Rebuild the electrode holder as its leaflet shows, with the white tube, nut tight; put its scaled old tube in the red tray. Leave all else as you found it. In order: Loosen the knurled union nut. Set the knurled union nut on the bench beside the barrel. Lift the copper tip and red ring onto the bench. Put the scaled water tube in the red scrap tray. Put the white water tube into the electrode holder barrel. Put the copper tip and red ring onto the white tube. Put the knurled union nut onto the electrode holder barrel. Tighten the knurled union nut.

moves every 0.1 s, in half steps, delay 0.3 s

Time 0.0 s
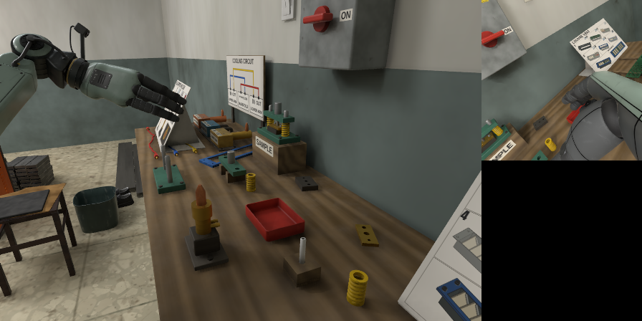C521 R450525426554552566576503435115t519487648i527625649m505626650r484626645e379536331

hold
R500496500
R500484500e500484500
R500468500e500466500
R500454500e500458500
R499450498e500458504
R499452498e500460504
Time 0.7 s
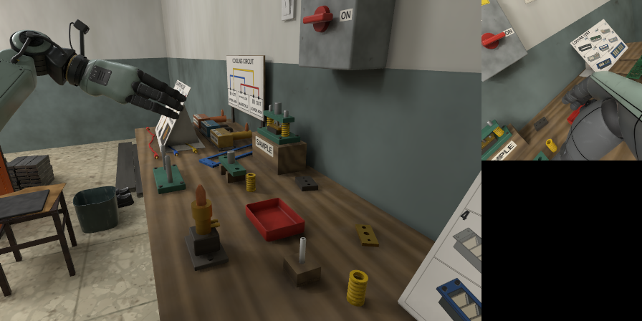C521 R450521426554552566576503435115t519487648i527625649m505626650r484626645e379533331

R500460500e500462500
R501464502e500460500
R500460500e500460500
R500460500e499460498
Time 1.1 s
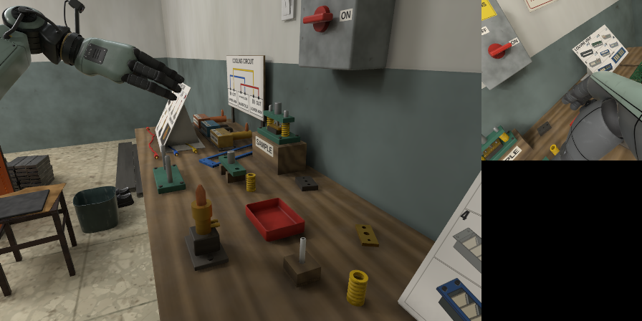C521 R449510426554552566576503435115t519487648i527625649m505626650r484626645e380524332

R500462500e499460498
R500470500e499460494
R500484500e499472494
hold
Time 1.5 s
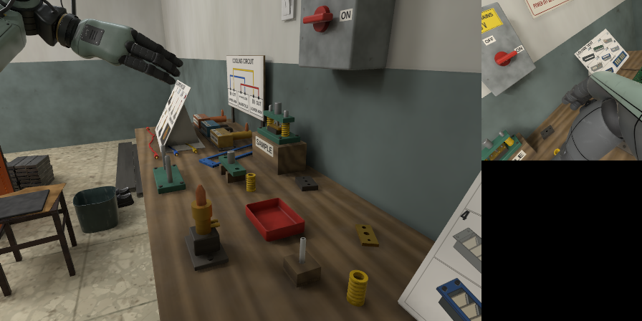C521 R450502426554552566576503435115t519487648i527625649m505626650r484626645e380515331

hold
hold
hold
hold
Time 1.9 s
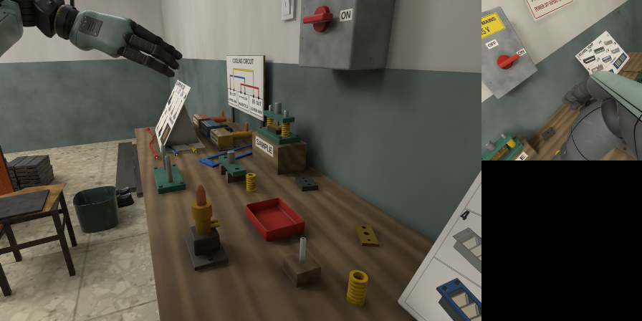C521 R450500426554552566576503435115t519487648i527625649m505626650r484626645e379511331

hold
Ri501500500m501500500r500488501
Ri502500500m502500500r500451492
Ri503500500m502500500r502430465
Rm502500500r503439438
Rr504471444
hold
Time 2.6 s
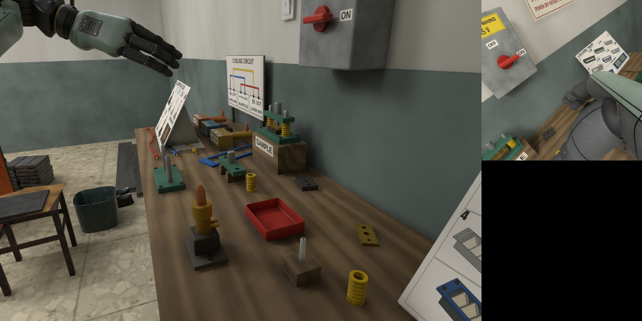C521 R450500426554552566576503435115t519487648i529625649m507626650r483593643e379511331

hold
R501500497i500499500
R505510488496502505500t500504501i500494501m500496500r500500499
R512522477490504510500t500507501i500491501m500493500
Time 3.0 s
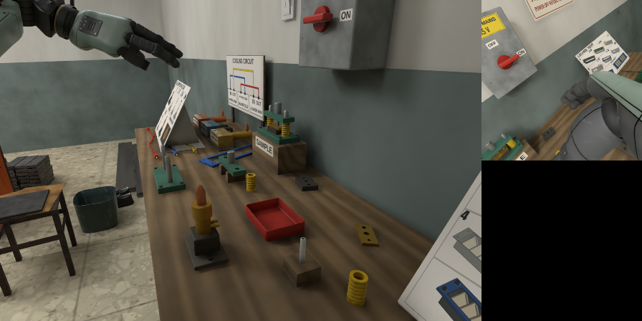C521 R450500426554552566576503435115t519487647i530625649m508626650r487548581e379511331

R522538462483506514500t500510501i500489500m500490500
R529552449479510519500t500510500i500489500m500489500
R530558444476512523500t500510500i500490500m500489500
R531560441475512525500t500511500i501490500m500489500
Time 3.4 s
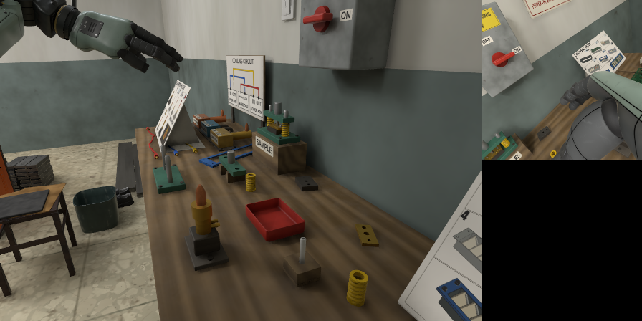C521 R451504422553558562574503433107t520492649i530617650m508621650r487548580e380512330

R531560441475512525500t500511500i500496500m500489500
R533560440475512525500t500505500i500496500m500495500
R533560440476512527500t500504500i500497500m500496500
R534562442476512527500t500503500
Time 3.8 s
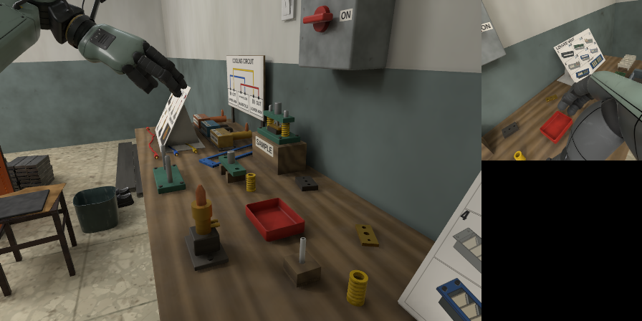C521 R458518408545577546568504427081t520505649i531604650m508607650r487548580e383512329

R534562442476514527500t500511500i500494500m500494499r500500497
R534562442476514527500t500501500i500499500m500499500r499500500
R534562442478512526500i500501500r500500501
R534562442478512526500
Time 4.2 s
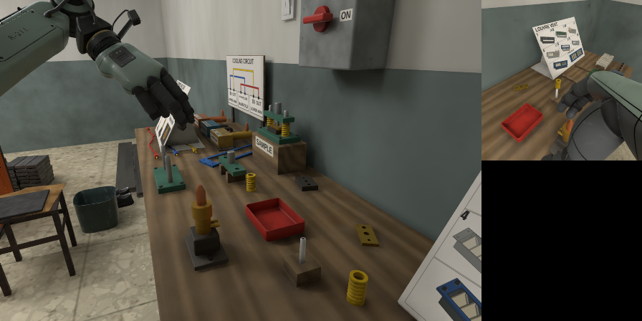C521 R464532395531591527560503420070t520511649i531601650m508601650r487548580e388511330

R532560443481514527500
R530554448482512524500
R523542459486508520500
R516526475491506512500
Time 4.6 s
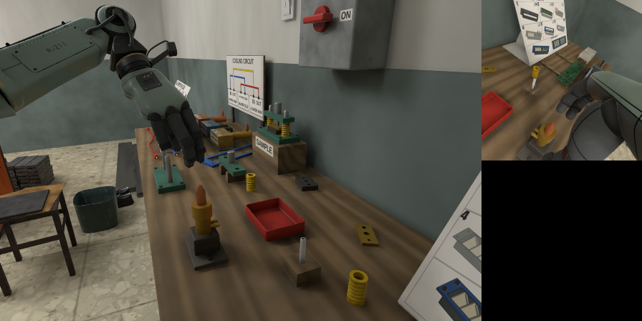C521 R471547381513599510552502414069t520512649i531600650m508600650r487548580e395509332

R506512487
R502502495498502501500
hold
hold
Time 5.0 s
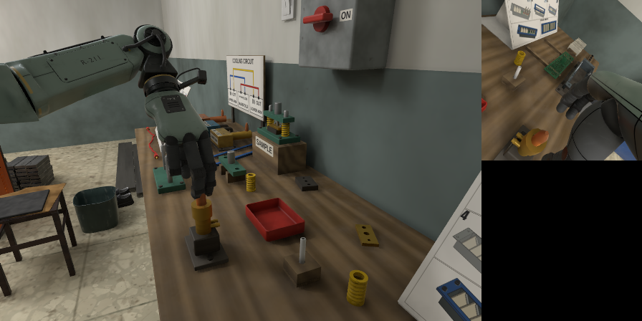C521 R475555373500600500546500411069t520512649i531600650m508600650r487548580e400507334

R503506510500506500500t500502500i500498500m500498500
R505514518500512500500t500505500i500495500m500495500
R505518518499518498500
R503522514499524498500t500505500i500496500m500496500
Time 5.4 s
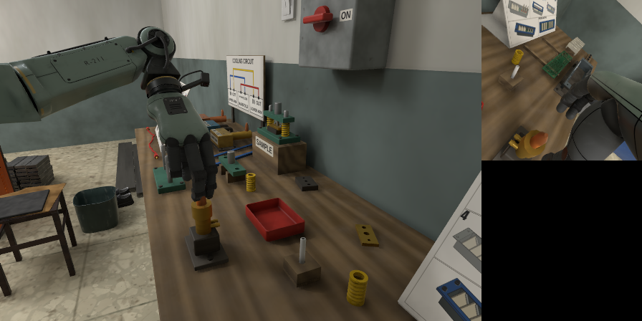C521 R475555372500600500545500411069t520512649i531600650m508600650r487548580e401507335

R500524509500524500500t500507500i500497500m500497500r500500499
R502522503501524502500t499500500i500499500m500499500
R502520499502524499500t500502500i500498500m500498500
R500522500500524500500t500498500i500499500m501500500
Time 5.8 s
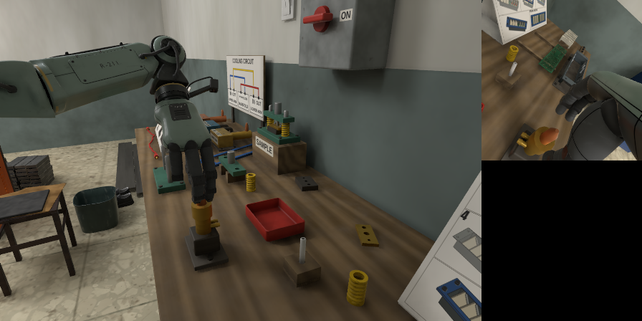C521 R476560376500600499531499405059t520517649i531595650m508595650r487548580e405504340

R498522501500524500500i500500499r500500501
R500518500500526500500i500501500m500501500
R500516500501526502500i500501500
R500516500501526502500
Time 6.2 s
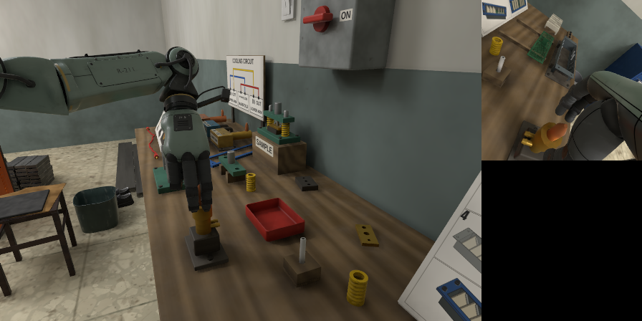C521 R476565376500600499513499401056t520519649i531593650m508594650r487548579e410500344

R502516499500528500500
R502514499500528500500
R500512500500524500500
R500508500500516500500
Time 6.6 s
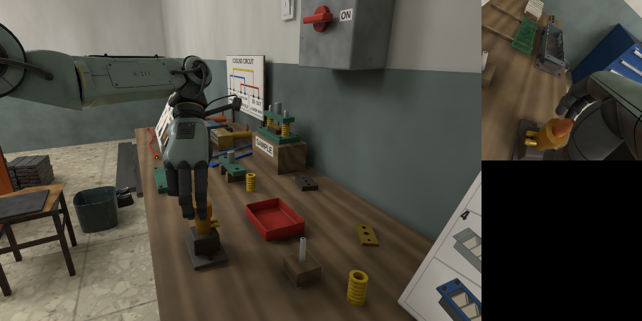C521 R476569376500600500492500400057t520518649i531595650m508594650r487548580e416496348

R499504498501508502500
R500500500
hold
hold
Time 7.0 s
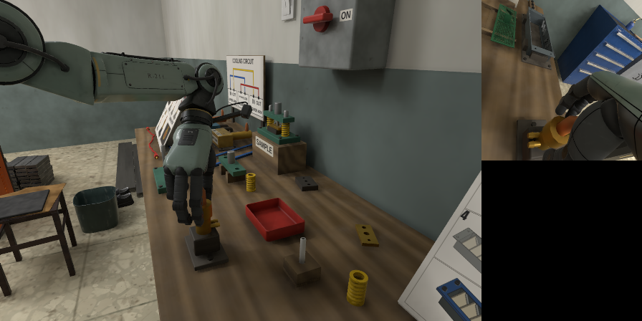C521 R476571376500600499477499403057t520518649i531595650m508594650r487548580e419494349

Rt500502500i500498500m500498500
R500500500502498499500t500505500i500495500m500495500
R501498502m500495500
R501498502500498500500t500505500i500495500m500495500
Rt500504500i500495500m500495500
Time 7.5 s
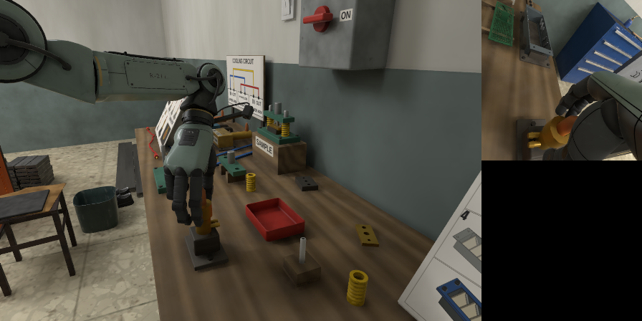C521 R476571376500600500476500403056t520519649i531594650m508594650r487548580e419494349

R503500501500498500500t500504500i500495500m500495500
Rt500504500i500495500m500495500
R502498499500496500500t500504500i500495500m500495500
R500498500500486500500t500504500i500495500m500495500
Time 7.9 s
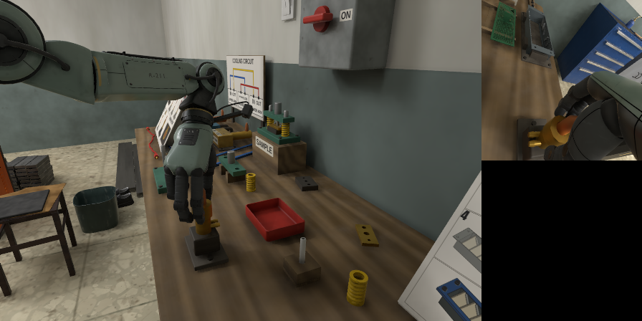C521 R476571377500600500478500403043t520525649i531587650m508587650r487548580e419494349

R501500502499474498500t500501500i500499500m500499500
R501500502501450497500t500512498i499495499m500495498r500500498
R501500502502428499500t501523494i499489497m500490496r500500496
R500500500500418500500t502530490i498484495m500485494
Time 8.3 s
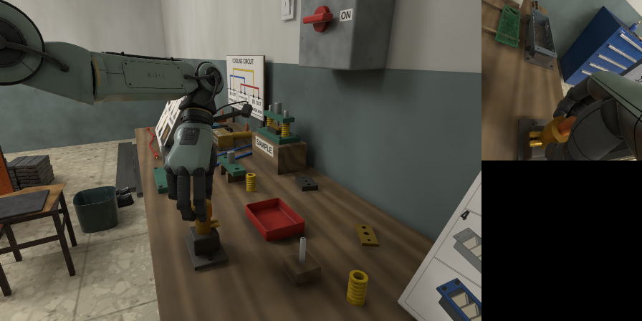C521 R477571377500600500485500401036t520527649i531583650m508583650r487548580e417496348

R500500500499416498500t502528491r500500496
R500498500501416497500t502529491i498483496m499484495r500500497
R500498500502414499500r500500497
R500498500502416499500r500500497
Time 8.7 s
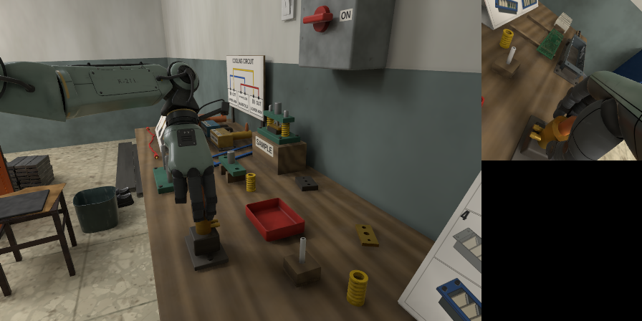C521 R477571377499600500539501408033t520531648i531583650m508582650r487548576e402505338

R500498500501420497500m500485494r500501497
R500498500501426497500
R500498500502430499500r500501497
R500498500502434499500
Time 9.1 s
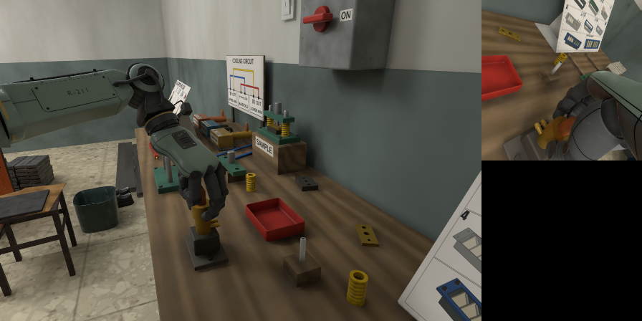C521 R477571377499600500586501450032t520530649i531581650m507581650r487548572e390512322

R500498500502440499500r500501497
R501498502500442500500
R501498502500444500500
R500498500502448499500t502530490r499502499
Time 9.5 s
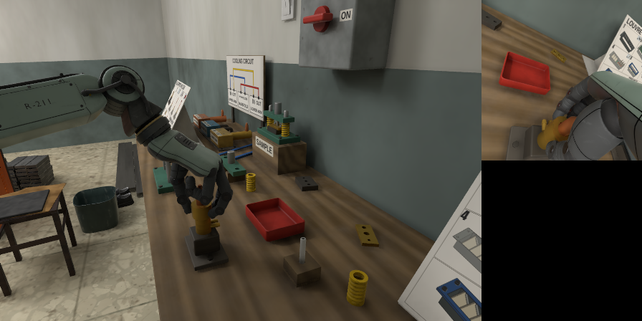C521 R477571377499600500600501500032t520530649i531581650m507581650r487550569e383514313

R501498502502448499500
R501498502502448499500
R501498502500448500500
R501498502500448500500
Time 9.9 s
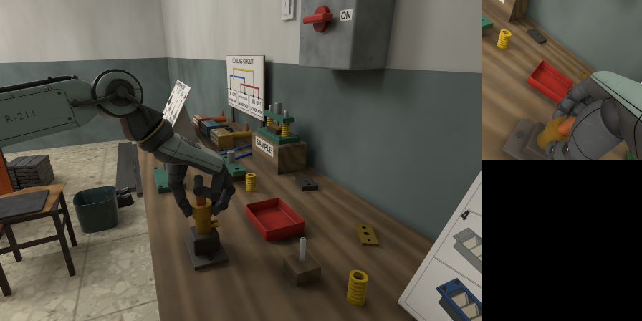C521 R477571377499600500591501541032t520530649i531581650m507581650r486551567e381514310

R501498502500446500500
R501498502500444500500
R501498502500442500500
R501498502501438502500
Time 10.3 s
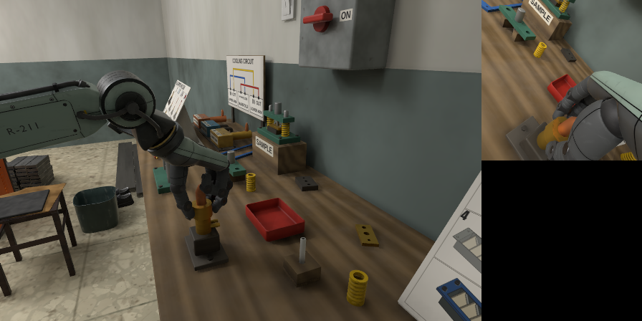C521 R477571377500600500568500573032t520529649i531581650m507581650r486552567e385514311

R501498502499432503500
R501498502498428501500
R499498503498424501500
R499498503499418503500t500531491m501487495
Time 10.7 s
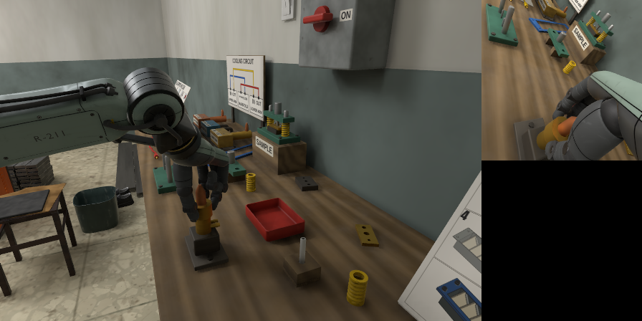C521 R477571376500600500528500596032t521529648i531581650m507580650r486552567e395512314

R501498502499414503500
R501498502499410503500
R499498503498410501500
R499498503498410501500
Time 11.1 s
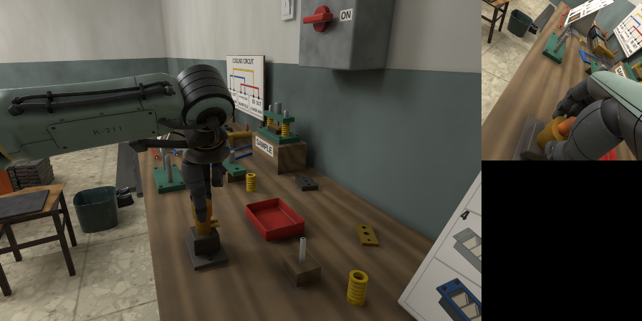C521 R477571376501600500469500595032t521529649i531581650m508580650r486552567e413506320

R499498503497410502500
R499498503497410502500
R499498503497418502500t499530490
R499498503497450502500
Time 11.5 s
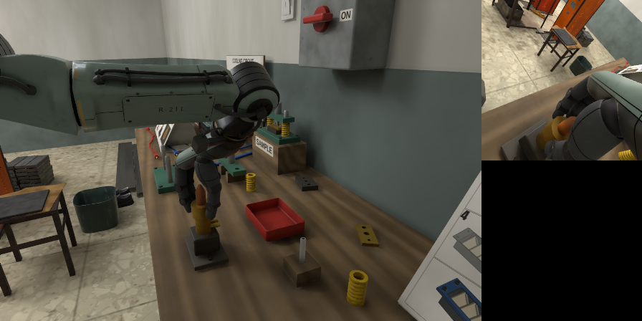C521 R477571377501600501416501555032t521530649i532581650m508581650r486552567e430495331

R498498501498482501500
R498498501
hold
Rt498523494i498488497m500489496
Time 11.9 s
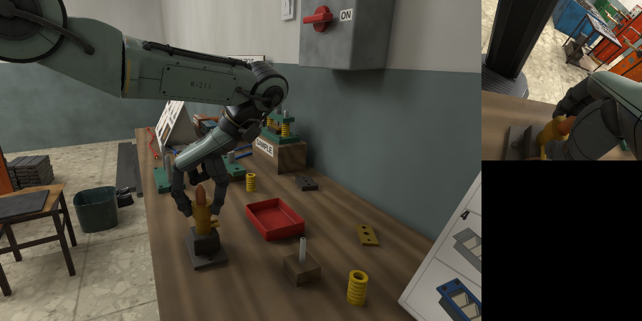C521 R477571377500600500401500510032t522530649i532581650m508581650r486552567e436487339

Rt499508499i499496499m500496499
R498498501498502501500t500499500i500501500m500501500
R498500501498510501500
R497500499498524501500
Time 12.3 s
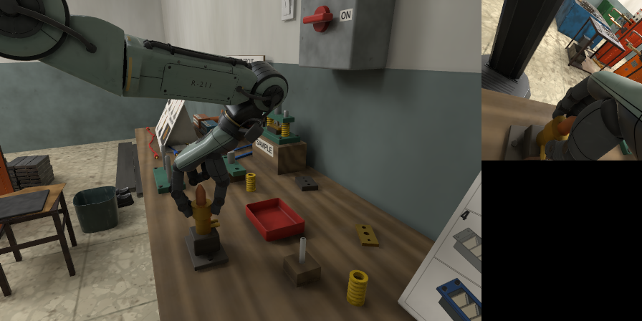C521 R477571377500600501400500510033t522530649i532582650m508581650r486552567e436487340

R499500498498552501500t500500499i499500500m500501500
R499500498498578501500t500498500i500502500m500503500
R498500497500588500500t500495500i499506500m500506500r500498503
R495502496500592500500t499496500i499505499m500504499r500499506
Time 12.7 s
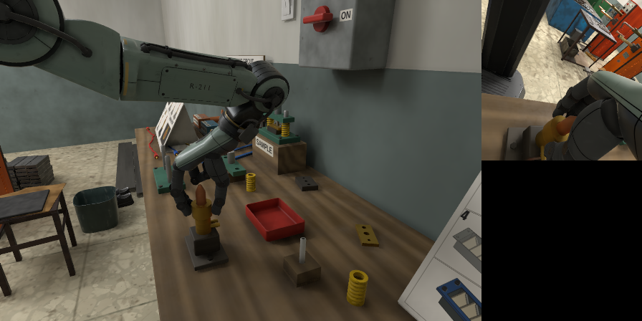C521 R477571377500600500405500531037t521527649i532584651m508583650r486552567e434490335

R496502498500594500500t498498500i499503500r500499507
R497502499500592500500t499501500i499500500r500499507
R497502499501588502500t499501500i500499500r501499506
R496502498500586500500r501498505
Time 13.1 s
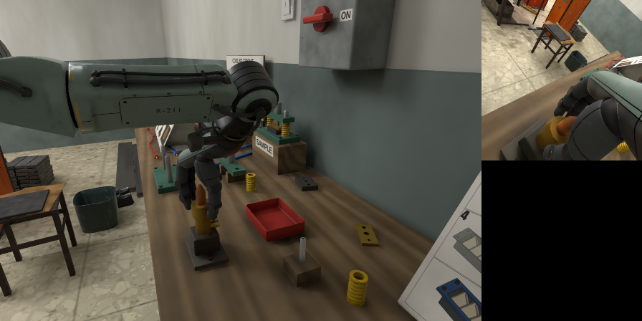C521 R477570377500600499446501584046t521523649i531589650m508588650r486551572e418503323

R496502498500582500500
R497502499502578499500
R497502499499572498500
R497502499499566498500
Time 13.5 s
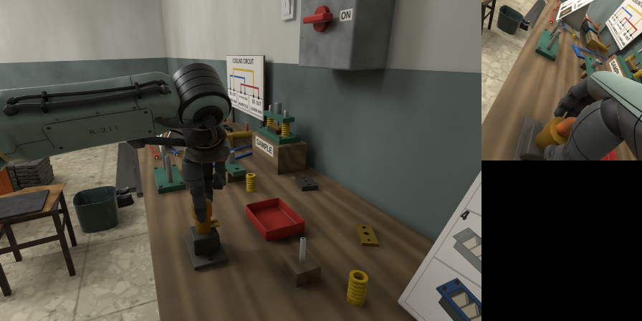C521 R477570377499600500509501600045t520524649i531588650m508588649r487549579e400511316

R497502499499562498500
R497504499500558500500
R497502499500554500500
R499502498499552498500
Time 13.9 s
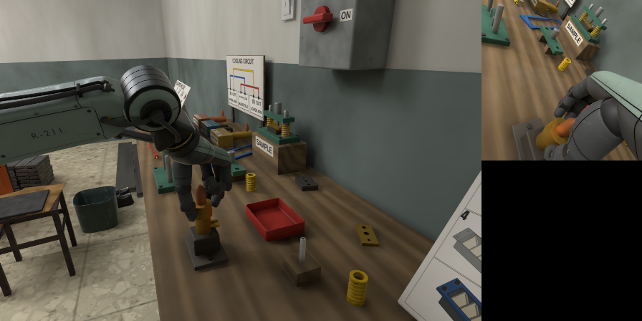C521 R477570377499600500557500582045t520524649i531588650m508588649r487548579e387514312

R499502498499552498500
R498502501499552498500
R498502501497552499500
R500502500498552501500
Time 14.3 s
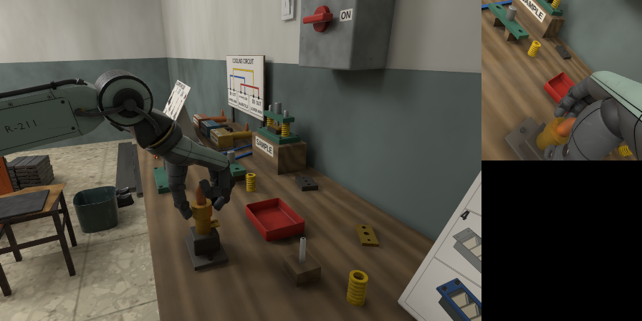C521 R477570376499600501585500552045t520524649i531588650m508588649r487548579e381514310

R500500500500554500500
R500500500500556500500
R500500500498558501500
R500502500498562501500
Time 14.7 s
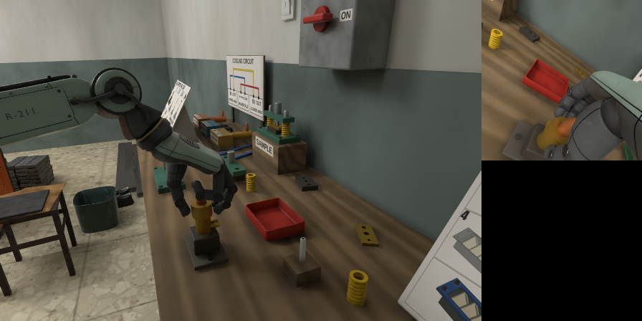C521 R477571377500600501599500514045t520524649i531588650m508588649r487548579e382514312

R501500502498566501500
R500500500498574501500
R500500500498580501500
R500502500498584501500
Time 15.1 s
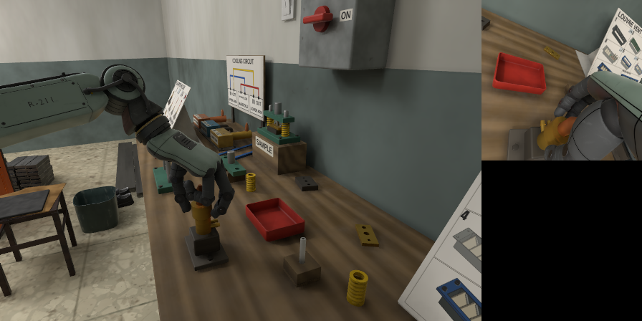C521 R477571377500600501594500467045t520524649i531588650m508588649r487548579e387513319

R500500500499586503500
R501500502498586504500
R500500500498584504500
R500498500499584503500
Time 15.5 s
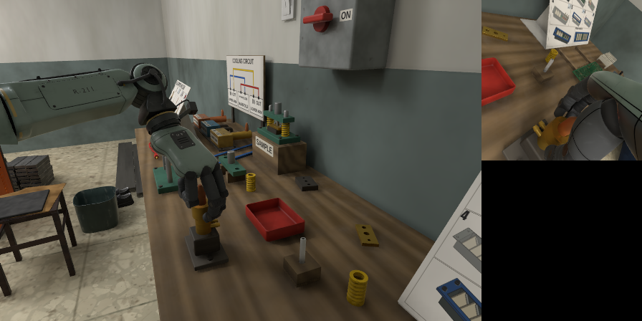C521 R477571377502600502556500417045t520524649i531588650m508588649r487548579e399508334

R500498500499584503500
R500498500500584504500
R499498498502582503500
R499498498500556504500
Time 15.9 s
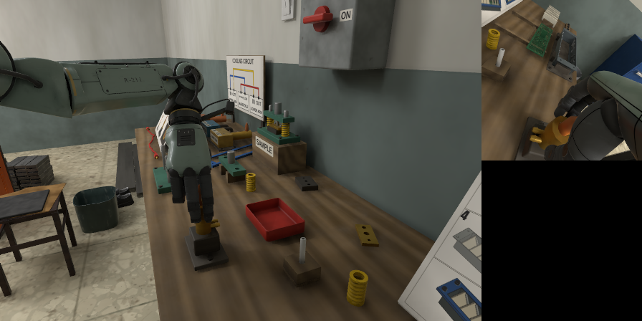C521 R477571377502600500495500400045t520524649i531588650m508588649r487548579e414497347

R499498498500522504500
hold
hold
R498500501
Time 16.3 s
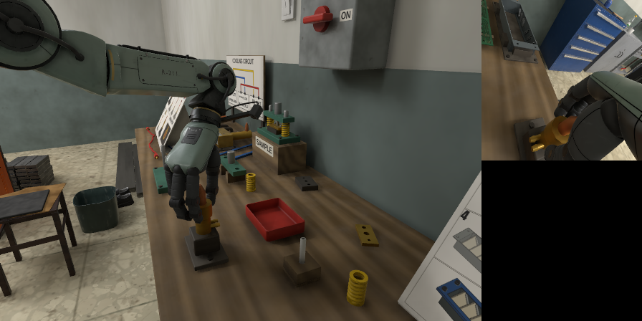C521 R477571376501600499455500410045t520524649i531588650m508588649r487548579e425489351

hold
R501502502
hold
hold
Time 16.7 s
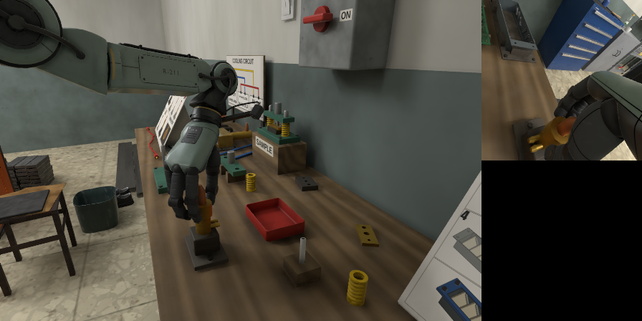C521 R477571377500600500456500410045t520524649i531588650m508588649r487548579e425489351

Rt500501500i500499500
Rt500504500i500495500m500496500
R500500500500498500500t500505500
R499500498500496500500i500495500m500496501
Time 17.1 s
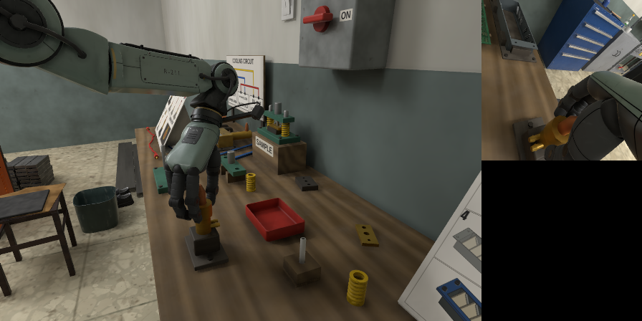C521 R477571377500600500456500410044t520524649i531588650m508588649r487548579e425489352

R499500498500488500500t500504500i500495500m500496500
R500500500500474500500t500499500i499500500m500495500
R500500500500448500500t500505499i499497499m500498499
R500500500500426500500t500517496i499491498m499493498r500500497
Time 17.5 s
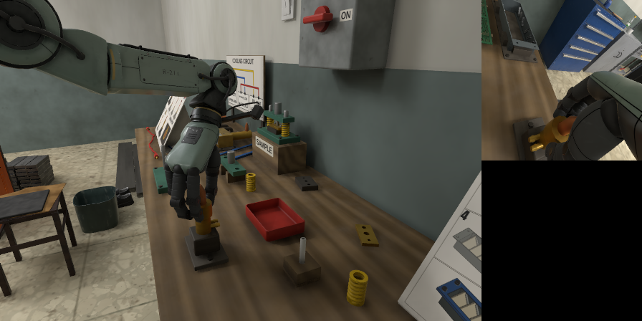C521 R477571377500600500460500408036t520528649i531583650m508583650r487548579e424490351

R500500500501418497500t501528492i499486496m499488495r500500496
R500500500501418497500t502530491i498485496m499486495
R500500500499416498500t502530491i498484496m500486495r500500497
R500500500499416498500r500500497
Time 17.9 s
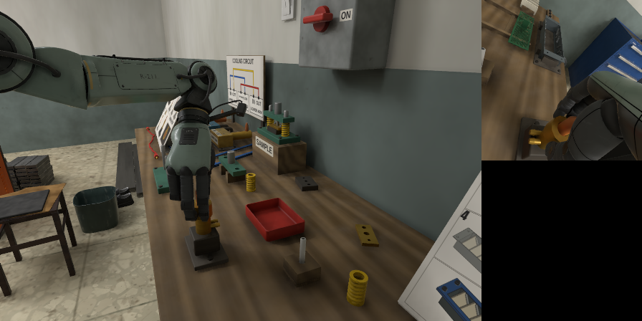C521 R477571377500600500508500400033t520530648i531582650m508582650r487549577e412499345

R500500500502416499500r500500497
R500500500502414499500r500500497
R500500500501416497500r500501497
R500500500501420497500
